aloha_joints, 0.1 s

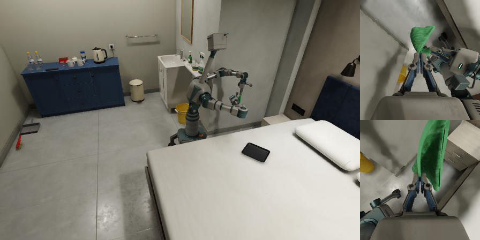R joints 105 44 -95 130 49 -49 50, 506 -7 767, 47 59 -66, 79 -62 1, 2. L joints 122 16 -85 83 102 -99 31, 561 17 877, 1 -1 -100, -61 -79 1, 1. Torso joints 133. Base. Camera -490 -1933 1956, 15 81 -57, 98 -17 0
[2.122, 0.282, -1.488, 1.446, 1.779, -1.728, 0.537, 0.01, 1.840, 0.762, -1.664, 2.275, 0.847, -0.855, 0.865, 0.02, 0.133, 0.000, 0.000, 0.000]

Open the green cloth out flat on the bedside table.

[2.110, 0.248, -1.479, 1.379, 1.780, -1.710, 0.507, 0.00, 1.924, 0.825, -1.689, 2.246, 1.022, -0.811, 0.770, 0.00, 0.133, 0.000, 0.000, 0.000]
